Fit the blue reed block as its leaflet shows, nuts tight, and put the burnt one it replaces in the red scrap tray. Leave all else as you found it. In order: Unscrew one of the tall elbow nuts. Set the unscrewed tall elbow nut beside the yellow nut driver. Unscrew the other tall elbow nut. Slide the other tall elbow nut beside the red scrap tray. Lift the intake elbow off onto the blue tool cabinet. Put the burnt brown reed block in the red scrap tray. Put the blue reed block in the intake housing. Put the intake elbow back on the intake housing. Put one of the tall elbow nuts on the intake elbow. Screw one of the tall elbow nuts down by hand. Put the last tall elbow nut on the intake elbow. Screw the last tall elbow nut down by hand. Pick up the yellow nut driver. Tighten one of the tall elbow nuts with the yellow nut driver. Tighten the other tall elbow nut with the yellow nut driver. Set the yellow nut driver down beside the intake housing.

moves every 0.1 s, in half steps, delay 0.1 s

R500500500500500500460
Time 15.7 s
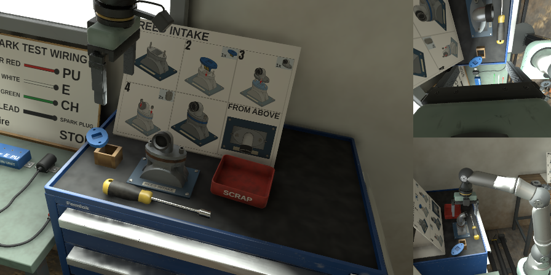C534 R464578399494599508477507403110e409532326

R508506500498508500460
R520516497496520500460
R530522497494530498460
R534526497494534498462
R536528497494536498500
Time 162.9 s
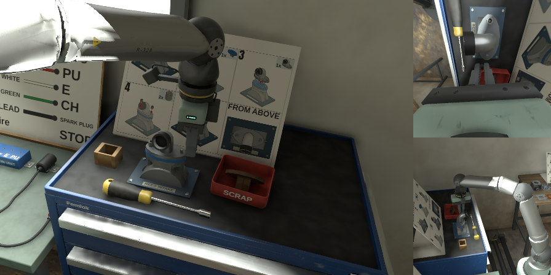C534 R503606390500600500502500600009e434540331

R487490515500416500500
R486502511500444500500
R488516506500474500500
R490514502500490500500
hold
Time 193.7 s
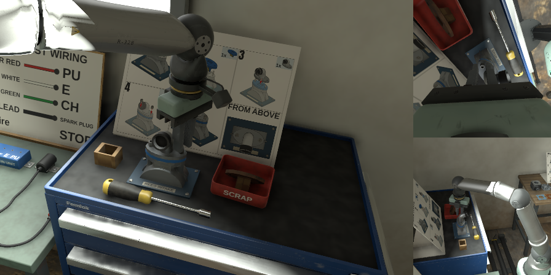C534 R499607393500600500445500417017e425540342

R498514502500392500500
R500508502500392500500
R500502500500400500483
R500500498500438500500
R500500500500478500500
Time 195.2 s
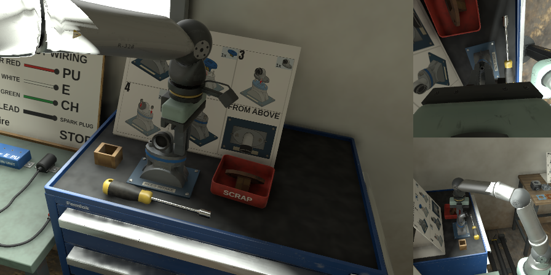C534 R498609394500600500460500409010e425540341

hold
R500500500500502500510
R500500500500502500505
hold
hold
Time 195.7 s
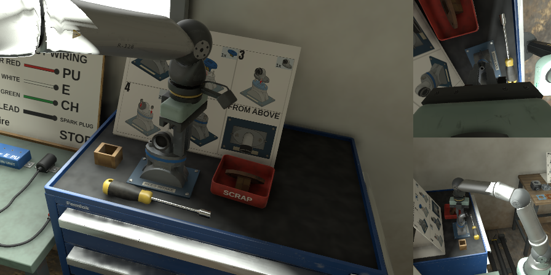C534 R498609394500600500456500410015e425540341

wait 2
R508474498
R516448491500492500526
R511446464498460494500
R502456438494426488500
R491464424491408484500
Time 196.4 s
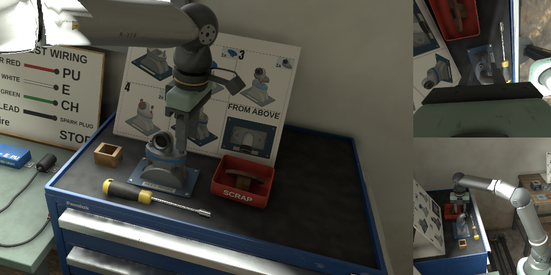C534 R501601390502600499469500405041e425539339

R485474426487402484500
R478482439481400485500
R474488457478400487500
R465496481476400489500
R460502501472402489500
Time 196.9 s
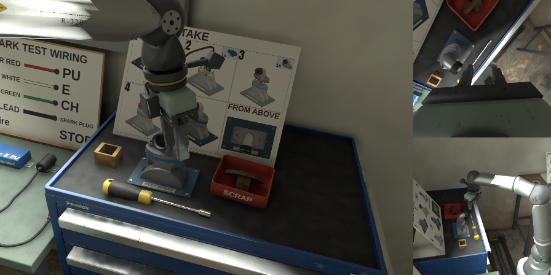C534 R496594373519598495557485419041e412532321

R456510512468402489500
R457516516466404489500
R455522516464404491500
R454526514460406491500
R456528512456408492500
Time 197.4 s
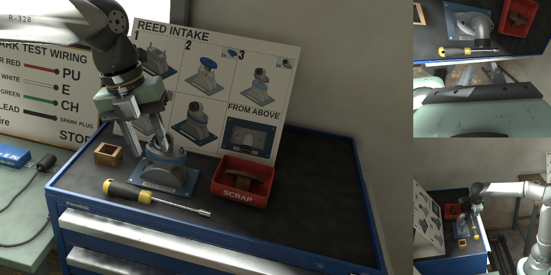C534 R484598375535593492593465506041e404530313

R456530512454410494500
R454530514450410494500
R456530514448414494500
R462526511452426496500
R470520509462444497500
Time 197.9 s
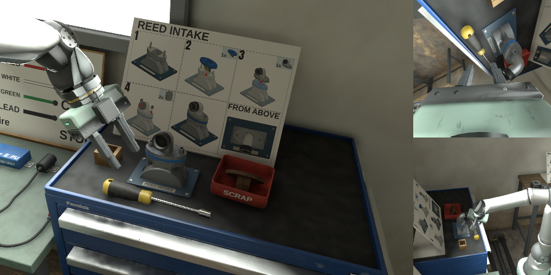C534 R472606378551585488548483586041e400530309

R482510503478468499500
R494504500
hold
hold
hold
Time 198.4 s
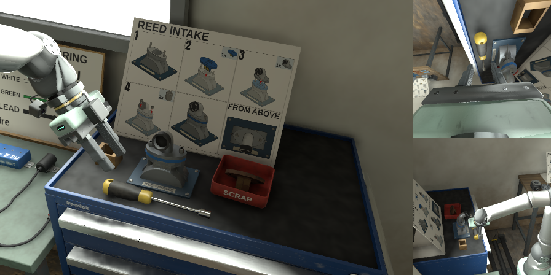C534 R467609379556582487522500598041e400530309

R510522500
R520544499
R524554499500502500500
R520552497
R512548498
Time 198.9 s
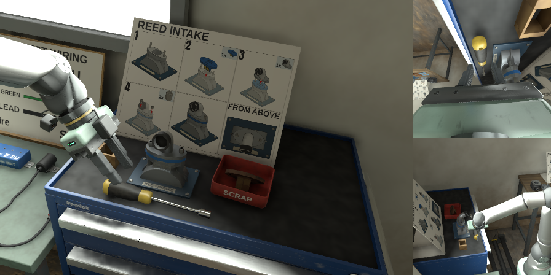C534 R471618379556582487523500597041e402530313

R504540500
R500536500
R500530500
R500520500
hold
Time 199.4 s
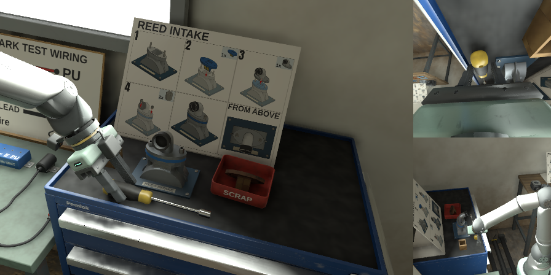C534 R472628379556582487523500597041e405531319

hold
R500500500500500500460
hold
hold
hold
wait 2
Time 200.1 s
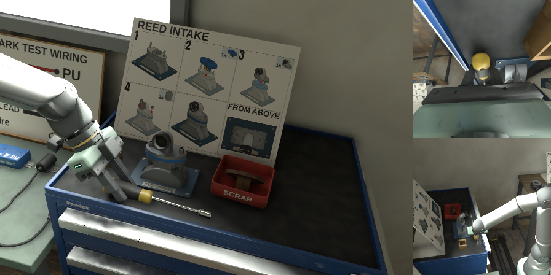C534 R472629379556582487523500597032e405531320

R500474500
R498446500502500500500
R490430502506504502500
R482424509512508504500
R479414517522512507500
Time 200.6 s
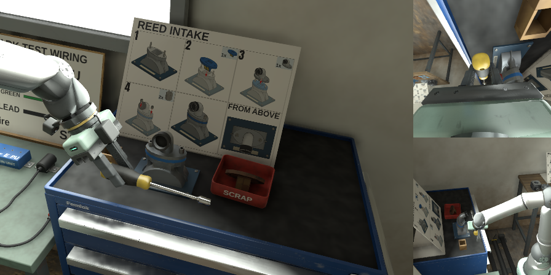C534 R471617380554583488525497597032e402530314

R479408525532518511500
R487408538543526516500
R500408550549532522500
R512406550551534526500
R520406545551536528500
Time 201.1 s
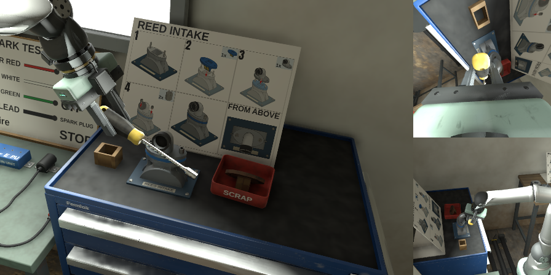C534 R468591389540591510550469581032e399530305

R527404537549536532500
R535406529549536536500
R545408518547536538500
R552412510546536542500
R564424504544536546500
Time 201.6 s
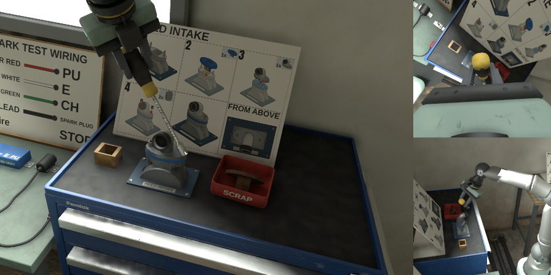C534 R479563398514587546588467535032e404530311

R576440501542536551500
R588462501538532553500
R594484501534528549500
R582500501528522543500
R562510500519516533500
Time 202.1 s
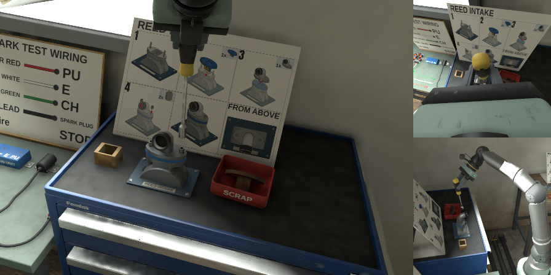C534 R500553398495571570600503504032e418533324

R536522501511510520500
R510526502
R498516500
R500506500500500500500
hold
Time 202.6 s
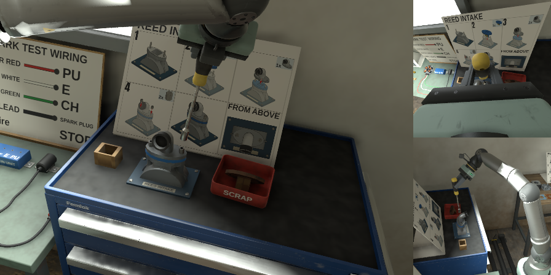C534 R506558398491565576599515498032e426536327

R500500500
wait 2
R500510498500504500500
R500520498500506500500
R500522498500506500500
R500520498500506500500
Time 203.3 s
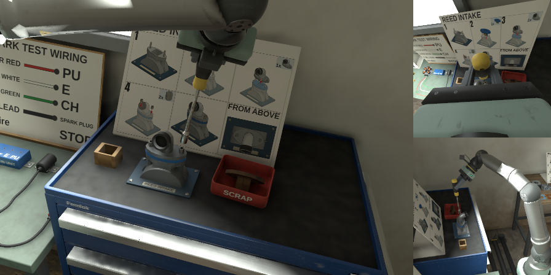C534 R506561398493565576599515496032e424535326

R500516498
R500510498
R498504498
R494502498
R488502496
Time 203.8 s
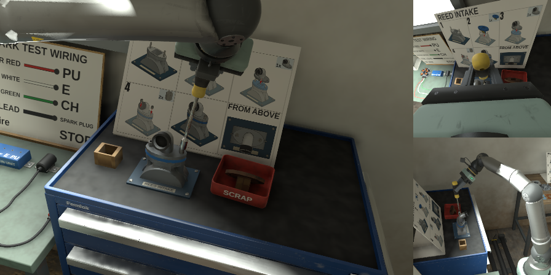C534 R506564397495564576599515494032e423535325

R484504495500502498500
R480504493500506494500
R480504493502510494500
R484506495500516496500
R488508496500520496500
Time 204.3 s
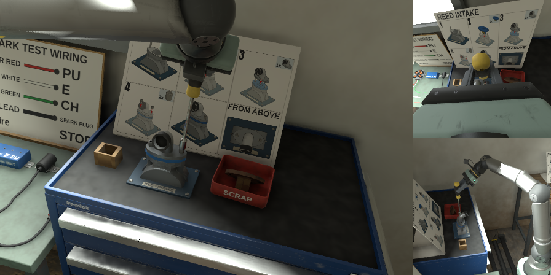C534 R502563396504563578599508489032e415532319

R488510496500522496500
R490510498500522496500
R490512500498522496500
R490512502498520494500
R492514502498512496500
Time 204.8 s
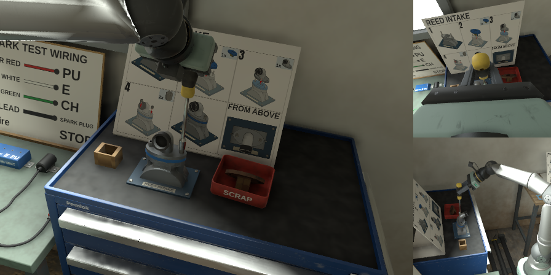C534 R499563395525560576595501468032e405530309

R498514502
hold
hold
R502502504
R504492504
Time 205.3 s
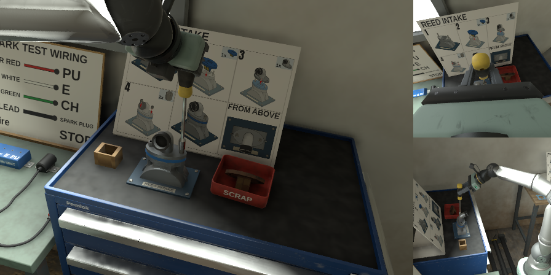C534 R498563394530559575593499463032e402530306

R508486506496492506500
R512484508496482510500
R518486511496476512500
R520486509496474512500
R520486507498472512500
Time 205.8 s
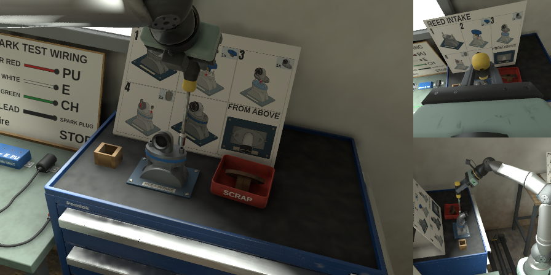C534 R501560396517564575597505474032e409531314

R520488507500472512500
R516490505500476510500
R512494504500482508500
R504500502502492506500
R500506500502498502500
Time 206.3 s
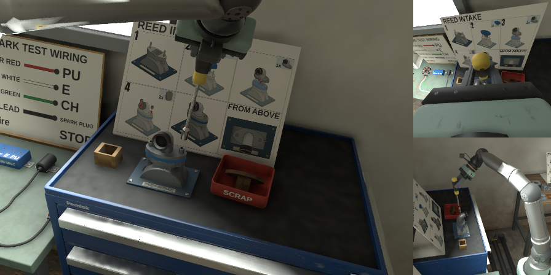C534 R506557398492565575599515497032e425536327

R498504500
hold
hold
hold
hold
R502512500500498500500
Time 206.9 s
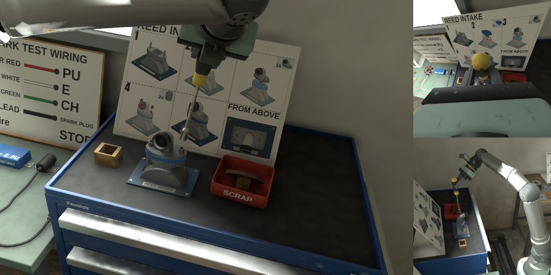C534 R506558398491565576599515498032e426536327

R502522500
R502524500500498500500
R500520500
R500516500
R500510500
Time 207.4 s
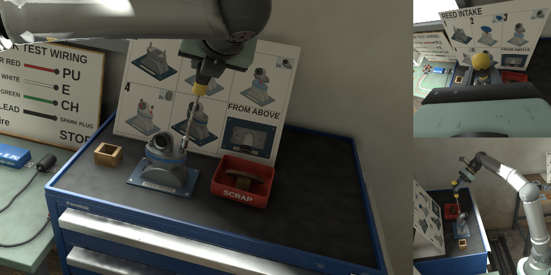C534 R506563398490565576599515500032e426536327

R496504498
R494502496
R488504496
R484504495500500498500
R482504493502504494500
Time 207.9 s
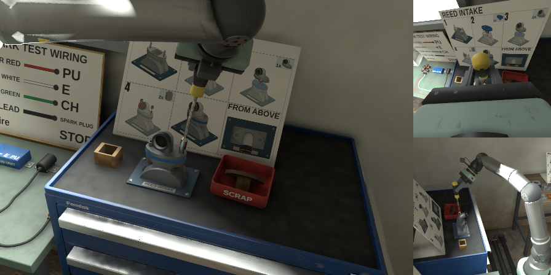C534 R504563397492564577599513499032e423535325

R480504491502510492500
R484506493500516494500
R490508494500520496500
R492510496500522496500
R490510496500524496500
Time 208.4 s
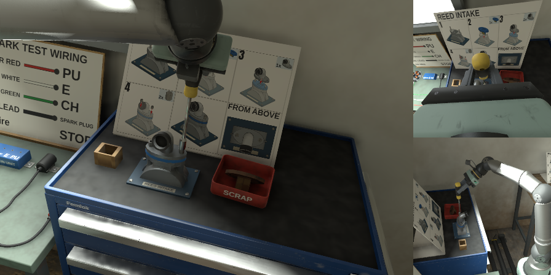C534 R501563395510561578599504484032e411531315

R490512498498524494500
R490512500498520494500
R494512500498512496500
hold
hold
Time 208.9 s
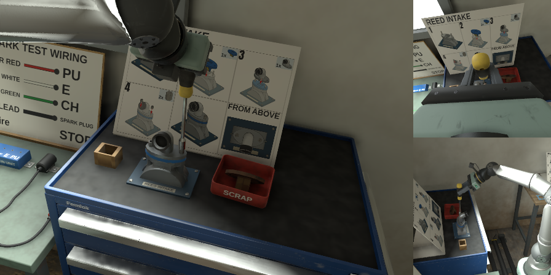C534 R499563395525559577595499470032e404530308

R502502502
R504492504496498502500
R510484506494490506500
R518480507496482512500
R526482511497478516500
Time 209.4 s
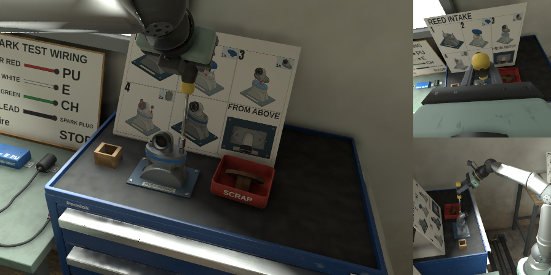C534 R500561395518563576597502475032e406531311

R526482511497474516500
R522486507499476514500
R516490505500482512500
R508498504502490508500
R504506502
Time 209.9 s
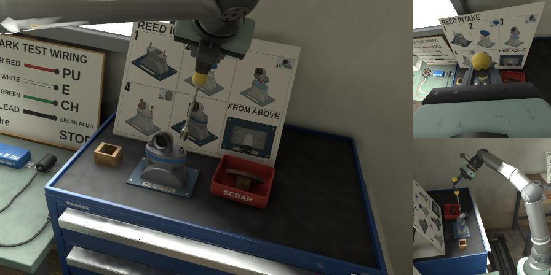C534 R506557398494565576599516495032e425535327

hold
hold
hold
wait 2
R500512500
R500522498500498500500
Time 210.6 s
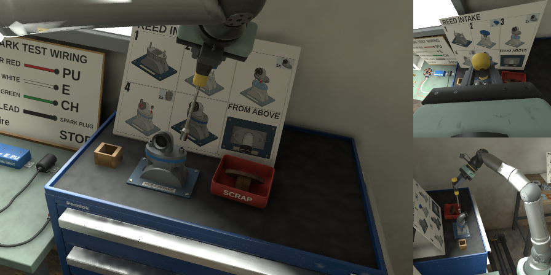C534 R506559398494565576599516495032e425535326

R500522498
R500520498500498500500
R500516500
R502510500
R498506498
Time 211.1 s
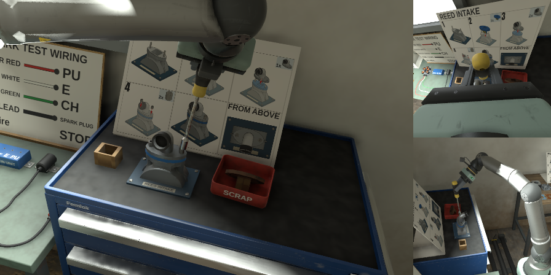C534 R506564398493565576599516496032e425535326

R492504496
R488504496500500498500
R484504495500500496500
R482504493500504494500
R482506493500510492500
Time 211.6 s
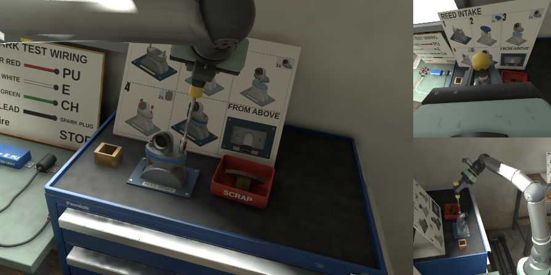C534 R503563396497563578599511495032e419533322

R484506493500516494500
R490508494500520496500
R490510494500522496500
R490510496500522494500
R490512498498522494500
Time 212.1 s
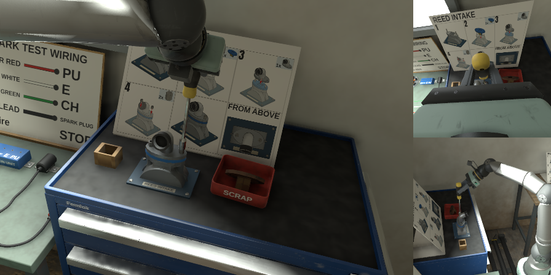C534 R500563394515560578598504478032e410531314

R490512502498522492500
hold
hold
hold
R502502500498502500500
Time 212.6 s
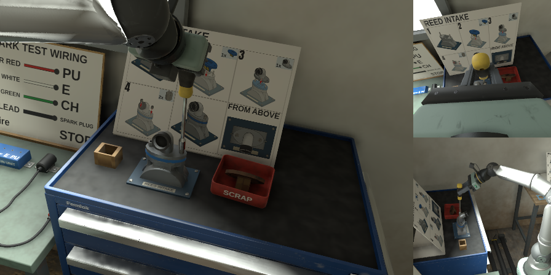C534 R499563394527559576594499467032e403530307

R504492502496500502500
R506488508494488504500
R511488514492478506500
R513490518492472508500
R513490518492468508500
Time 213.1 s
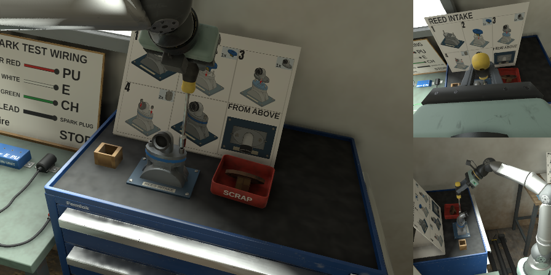C534 R501560397513565575598503480032e411531316

R513490514494466510500
R510490512498464510500
R510490508500466510500
R510490506500468510500
R508492504502470510500
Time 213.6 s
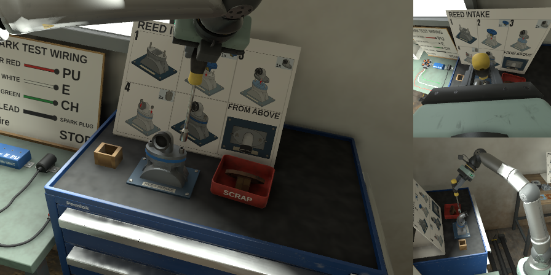C534 R503558400486567573599511509032e426536328

R508494502504476508500
R504500500504486504500
R500508500502496502500
hold
hold
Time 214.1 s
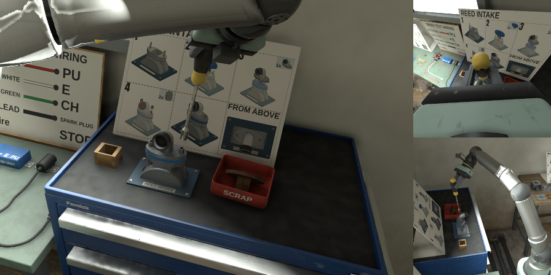C534 R504558400472564571596515524032e437541332

hold
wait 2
R502510500
R502522500
R500524500
R500520498
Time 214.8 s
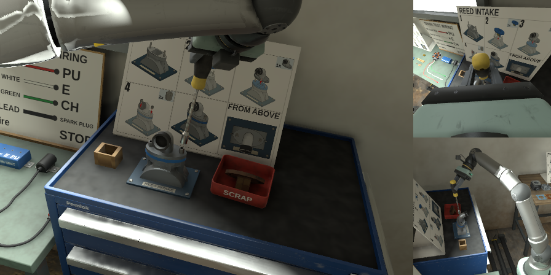C534 R505561400472564571596515524032e436541332

R502514500
R500510500
R496504498
R494504494
R490504492500500500500
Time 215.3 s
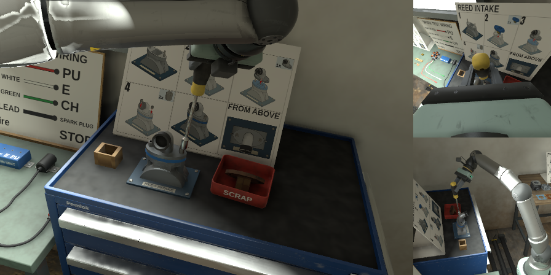C534 R504564399472564572596515524032e435540332

R486504491500500498500
R484504489502506496500
R485504487504512492500
R488506488502516494500
R494508492500522498500
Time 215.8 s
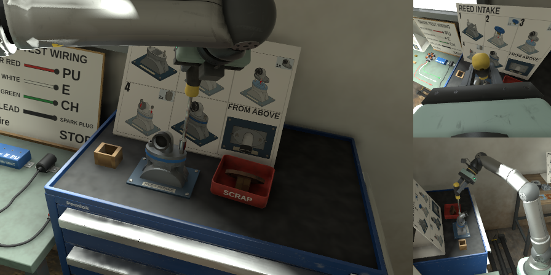C534 R501563397481562576598507519032e427536327

R494508492500526496500
R492510492500526496500
R492510494500524494500
R492512496500524494500
R496512498498518496500
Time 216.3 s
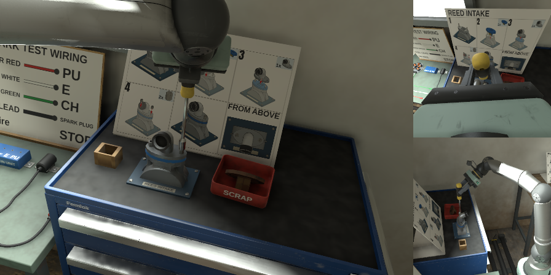C534 R499563395501559580600500499032e415532318

hold
hold
hold
R504500502
R506490502496504502500
R514482503496510506500
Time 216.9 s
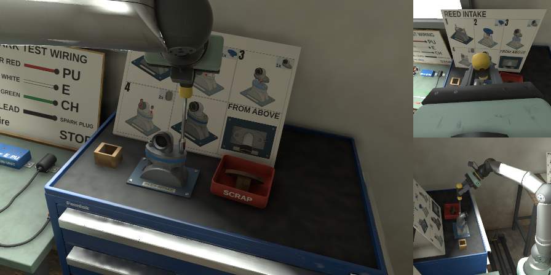C534 R498563395504560580600499495032e412531316

R522474501496518512500
R528466499499524514500
R528458497501526514500
R524484499499520514500
R522498505498514512500
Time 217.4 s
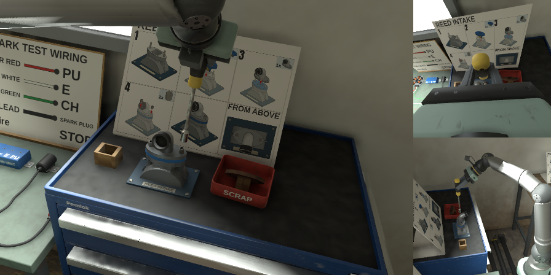C534 R504557395510563577597510480032e415532319

R510502498498508506500
R502508500
hold
hold
hold
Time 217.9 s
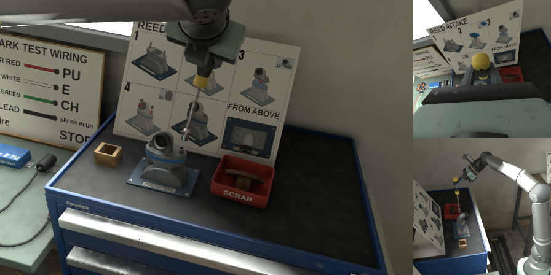C534 R507558396511565576595515473032e416532320

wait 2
R500512498
R500522498500500502500
R500522498
R500520500
R500514500
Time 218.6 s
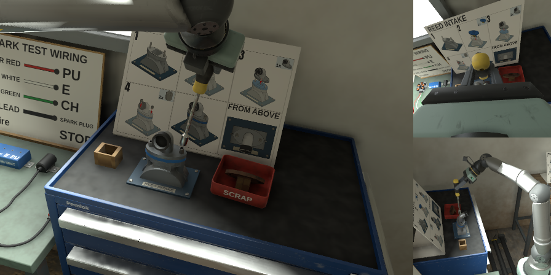C534 R507562396511565576595516473032e416532320

R500510500
R496506498
R492502498
R486504501498500500500
R484504501498500498500
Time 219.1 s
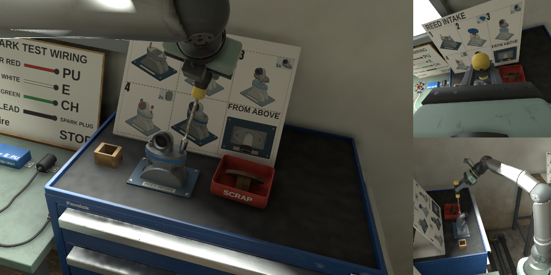C534 R506564395512564576595515473032e414532318

R480504497500506494500
R480504497500512492500
R482506497500516494500
R488508498500520498500
R490510498498522498500
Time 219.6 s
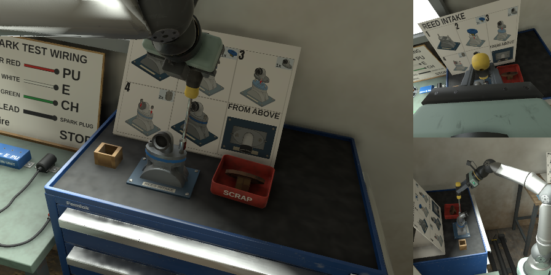C534 R502563394525562574593506463032e405530310

R490512500498522496500
R488512502498522494500
R490514504496520494500
R494514504496512496500
hold
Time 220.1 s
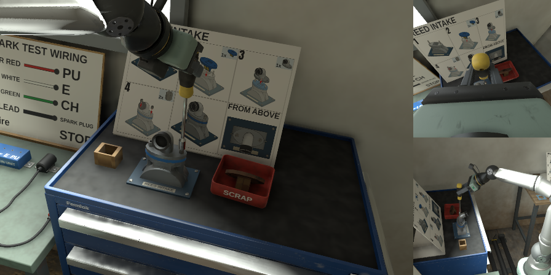C534 R499563394543560567584500446032e399530304

R502514502498502502500
hold
hold
R504502502
R506492502498498504500
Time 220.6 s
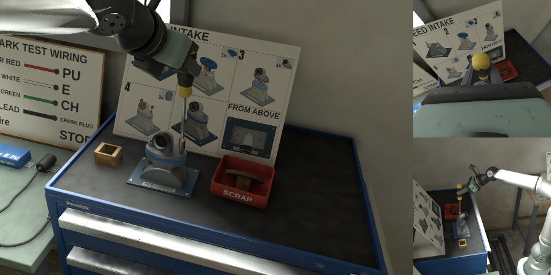C534 R498563394545559566583499444032e398530303

R510488506496490506500
R512488510494480508500
R515490513494472510500
R516488511496468510500
R516488507498468510500
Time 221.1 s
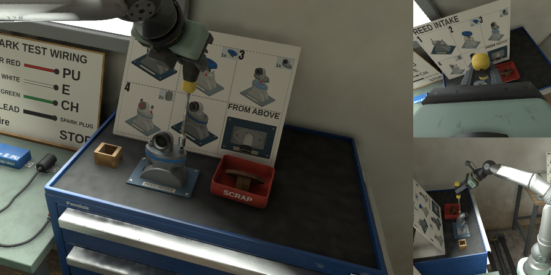C534 R501560396531565569590503456032e405530310

R514490507500468510500
R514490505502468510500
R512490504504468510500
R510492500506472510500
R508494498504478508500
